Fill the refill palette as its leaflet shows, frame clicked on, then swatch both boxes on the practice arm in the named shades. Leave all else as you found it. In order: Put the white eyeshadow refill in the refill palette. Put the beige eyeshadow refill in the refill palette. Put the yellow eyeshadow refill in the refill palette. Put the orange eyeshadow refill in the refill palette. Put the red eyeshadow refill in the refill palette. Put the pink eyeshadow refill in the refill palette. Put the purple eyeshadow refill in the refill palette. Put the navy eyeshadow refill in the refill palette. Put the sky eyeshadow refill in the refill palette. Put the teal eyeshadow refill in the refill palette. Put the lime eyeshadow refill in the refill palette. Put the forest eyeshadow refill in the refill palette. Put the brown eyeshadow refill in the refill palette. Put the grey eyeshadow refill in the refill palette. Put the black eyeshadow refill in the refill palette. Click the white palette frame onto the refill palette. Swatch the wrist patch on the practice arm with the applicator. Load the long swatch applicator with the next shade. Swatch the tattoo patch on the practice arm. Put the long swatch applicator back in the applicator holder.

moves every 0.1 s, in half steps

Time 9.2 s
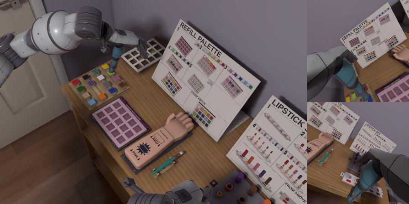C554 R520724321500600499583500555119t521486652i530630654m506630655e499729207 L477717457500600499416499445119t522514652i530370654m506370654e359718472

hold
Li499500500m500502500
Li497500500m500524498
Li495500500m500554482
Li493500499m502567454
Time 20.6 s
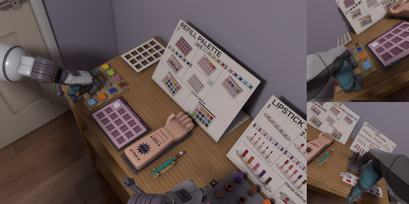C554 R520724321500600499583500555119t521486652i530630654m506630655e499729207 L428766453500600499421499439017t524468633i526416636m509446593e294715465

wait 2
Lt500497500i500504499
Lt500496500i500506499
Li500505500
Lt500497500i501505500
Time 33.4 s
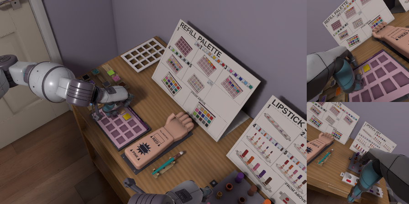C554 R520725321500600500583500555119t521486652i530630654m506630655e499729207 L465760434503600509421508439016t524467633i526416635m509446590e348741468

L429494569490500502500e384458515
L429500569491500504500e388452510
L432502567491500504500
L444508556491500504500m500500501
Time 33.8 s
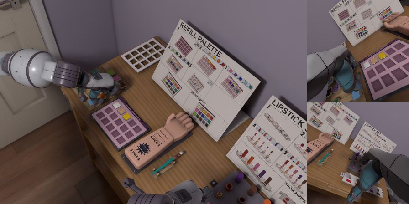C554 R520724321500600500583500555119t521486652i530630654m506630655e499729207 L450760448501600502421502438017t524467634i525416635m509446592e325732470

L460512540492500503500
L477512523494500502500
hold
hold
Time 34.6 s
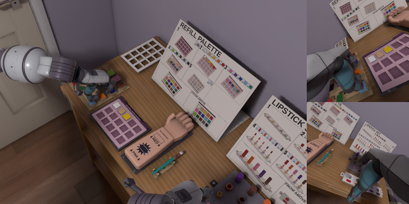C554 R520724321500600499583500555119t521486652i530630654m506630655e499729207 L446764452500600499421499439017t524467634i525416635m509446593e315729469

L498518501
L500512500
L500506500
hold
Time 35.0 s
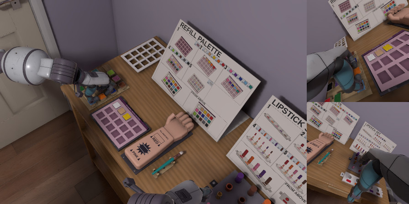C554 R520724321500600499583500555119t521486652i530630654m506630655e499729207 L446766452500600498421499439016t524467633i525416635m509446593e315729469

hold
Li500501500
Lt500496500i501504500
Lt500495500i501505500
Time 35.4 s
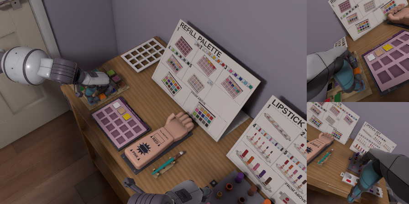C554 R520724321500600499583500555119t521486652i530630654m506630655e499729207 L446766452500600498421499439014t524466633i526418635m509446593e315729469

Li501505500
Li500505500
Lt500503500i499500500
Lt500501499i500502499m500500498
Lt500499498i500502498m500501496
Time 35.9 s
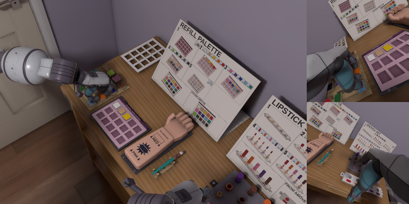C554 R520725321500600499583500555119t521486652i530630654m506630655e499729207 L446766452500600498421499439011t524465634i526421635m509446593e315729469

Lt500497499i500504499
Lm500500496
Lm500500496
L500496500t500496499m500500496
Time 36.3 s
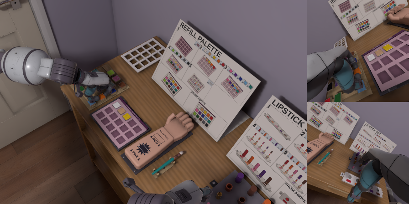C554 R520724321500600499583500555119t521486652i530630654m506630655e499729207 L446766452500600499421499439010t524465633i526422635m509446587e315729469

L500488500i501504499m500500496
L507482493502500499500
L516478481504500499500m500500497
L534480464506500498500
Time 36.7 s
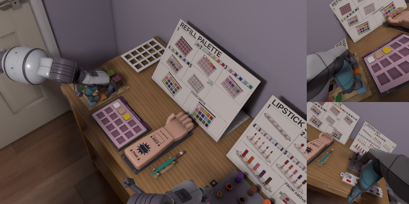C554 R520724321500600499583500555119t521486652i530630654m506630655e499729207 L447762450500600500421500439010t524465634i527422636m509446583e318730469

L551484450508500497500m500499498e581528505
L563490437508500497500e600534501
L568494433508500497500e613536495
L571498431508500497500
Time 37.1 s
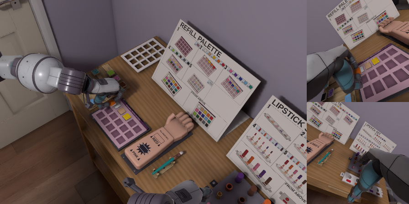C554 R520724321500600499584500555119t521486652i530630654m506630655e499728207 L460760438502600505421505439011t524465634i527422636m509445581e337737469

L569502430509500499500
L568504433508500497500
L563510437508500497500e596526477
L549516451508500497500e571518480
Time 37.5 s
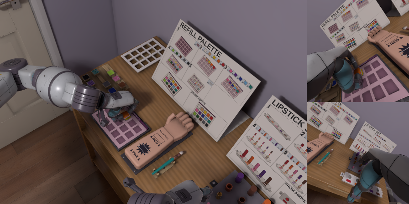C554 R520725321500600499583500555119t521486652i530630654m506630655e499729207 L474761424504599511422510439011t524465634i527422636m509445581e360745465

L530516467508500497500e543514485
L515514483
hold
hold
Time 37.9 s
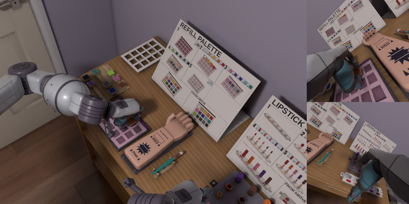C554 R520724321500600499583500555119t521486652i530630654m506630655e499728207 L479764420505599514422513439011t524465634i527422636m509445581e367747463

hold
L501506502
L502512503
L501514504
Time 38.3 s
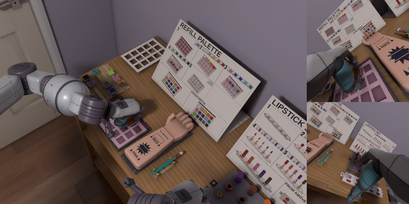C554 R520725321500600499583500555119t521486652i530630654m506630655e499728207 L479765420505599514422513439011t524465634i527422636m509445581e366747463

L501510502
L501504497
L500500493
L499500491
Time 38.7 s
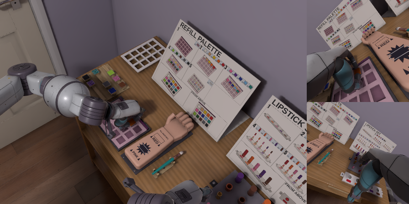C554 R520725321500600499583500555119t521486652i530630654m506630655e499728207 L479766420505599514422513439010t524464634i527422636m509445581e366748462

L499502491
L498502494
Lt502498499
L498500497
hold
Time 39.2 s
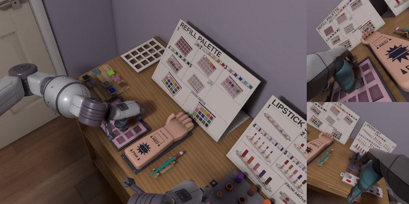C554 R520725321500600499583500555119t521486652i530630654m506630655e499728207 L479766419505599514422513439010t525463633i526421637m509445581e367748462

Lt500499500i500505498
L498498497i500502499
Lt499500500i500499500
L499496498t500501500
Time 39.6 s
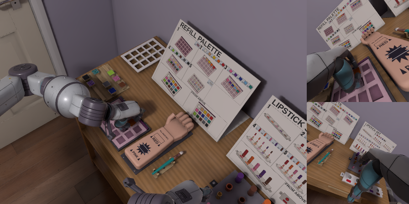C554 R520725321500600499583500555119t521486652i530630654m506630655e499728207 L479766419505599514422513439010t525463633i526420637m509445581e367748462

L499496498t500502500
L500494500t500503500i500499500
L498492501t500505500i500496499m500501504
L488486511497500499500i499496499m500500507
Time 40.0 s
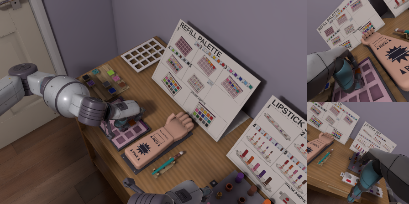C554 R520725321500600499583500555119t521486652i530630654m506630655e499728207 L479765419505599514422513439014t525466633i526418636m509445582e367748462

L473484524m500500508
L453484540496500501500m500500507e434476524
L434488553e409468527
L424490562497500502500t499500500m500500503e391466525
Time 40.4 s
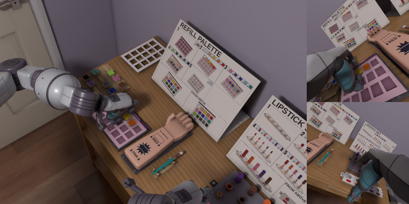C554 R520725321500600500583500555119t521486652i530630654m506630655e499729207 L469761426505599512422511439017t525468633i525415636m509446591e354743466

L421492565495500503500e383462521
L420494568492500503500
L420496568494500502500
L420500568494500502500
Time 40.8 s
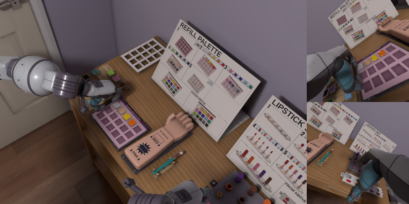C554 R520725321500600500583500555119t521486652i530630654m506630655e499728207 L452760440504600508421508439017t524468633i525415636m509446593e328734469

L421500565494500502500
L421500565493500505500
L421500565494500502500
L422502566494500502500
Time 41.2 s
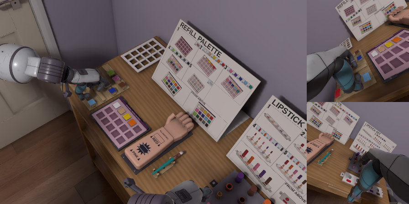C554 R520725321500600500583500555119t521486652i530630654m506630655e499728207 L435760454502600504421504439017t524468633i525415636m509446593e302720467

L422504566494500502500
L424504565494500502500
L429506559
L446508545497500502500
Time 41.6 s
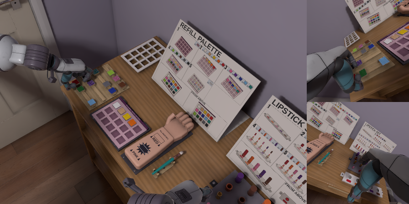C554 R520724321500600500583500555119t521486652i530630654m506630655e499728207 L419761468501600500421501439017t524468633i525415636m509446593e282700460

L465510530497500502500
L484508516
hold
hold
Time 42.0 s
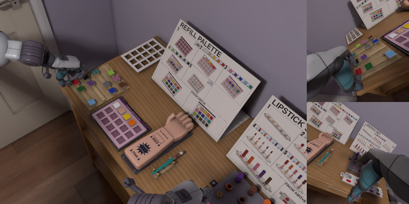C554 R520725321500600499583500555119t521486652i530630654m506630655e499728207 L414763472500600499421499439017t524468633i525415636m509446593e278695457

hold
L500500500
L500502500
L500510500499500498500
L499518498
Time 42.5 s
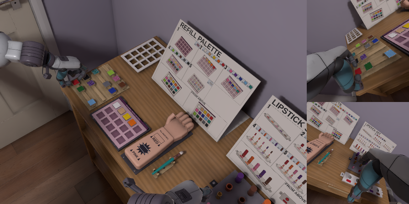C554 R520724321500600499583500555119t521486652i530630654m506630655e499728207 L414764472500600498421499439017t524468633i525415636m509446593e278695457

L500518500
L500512500
hold
Li500501499
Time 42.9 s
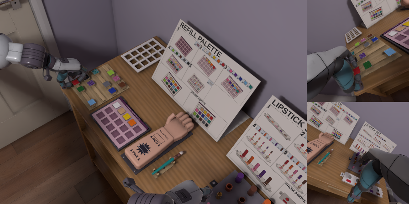C554 R520724321500600499583500555119t521486652i530630654m506630655e499728207 L414766472501600498421500439017t524468633i525415636m509446593e278695457

hold
hold
hold
Lt500497500i500503500
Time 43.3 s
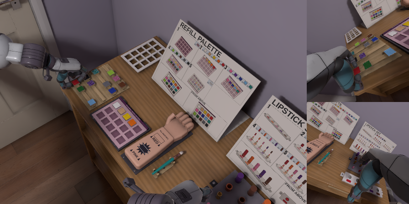C554 R520725321500600499583500555119t521486652i530630654m506630655e499728207 L414766472501600498421499439017t524468633i526416635m509446593e278695457

Lt500495500i500504500
Li500504500
Li500504500
Lt500498500i500504500
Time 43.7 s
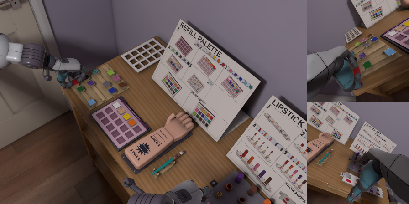C554 R520724321500600499583500555119t521486652i530630654m506630655e499728207 L414766472501600498421499439010t524464633i526421635m509446593e278695457

Lt500503500i500500501
Lt500500499i500501499m500500499
Lt501499499i501502499m500501496
L500496500t501497499i501504499
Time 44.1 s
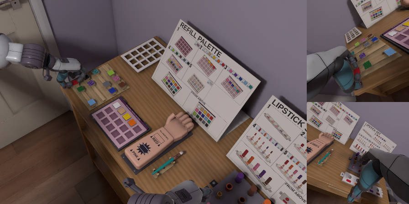C554 R520725321500600499583500555119t521486652i530630654m506630655e499728207 L414766472501600498421499439010t524464633i526421635m509446590e278695457

L500488500m500500496
L510482493t500497499m500500496
L523480481502498499500t500496499m500500496
L544484462504500499500m500500496
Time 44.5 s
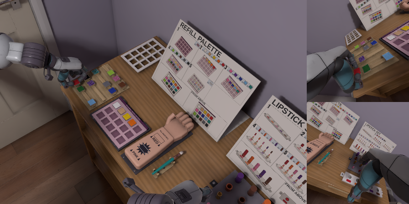C554 R520724321500600499583500555119t521486652i530630654m506630655e499728207 L417762469501600499421500438010t524464633i527422636m509446585e279697458

L566486444504500499500m500500496
L581490434504500499500e596600540
L587492430504500499500i500504498m500499498e608596540
L586494428506500498500
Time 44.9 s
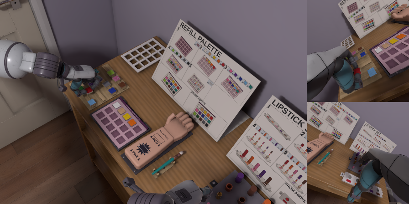C554 R520725321500600499583500555119t521486652i530630654m506630655e499729207 L435760455502600502421503438010t524464633i526422635m509446582e297716466

L585496426506500498500
L585498426506500498500
L586500428506500498500e638572506
L586500428506500498500e640560498
